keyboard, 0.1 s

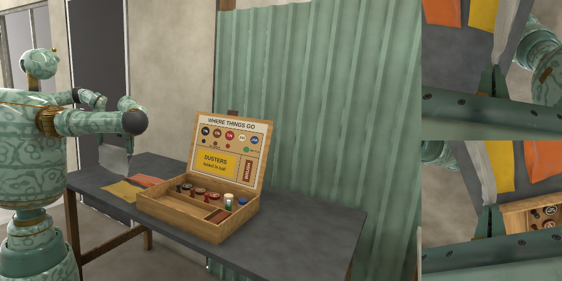R -362 361 1242, 0 100 1, 59 -1 81, 3. L -552 363 1379, 0 100 0, -59 1 -81, 3. Base. Camera 599, 1 23 97, 100 -4 0

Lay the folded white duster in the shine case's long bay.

R> z2 L> x3 B 1 -14 0.0
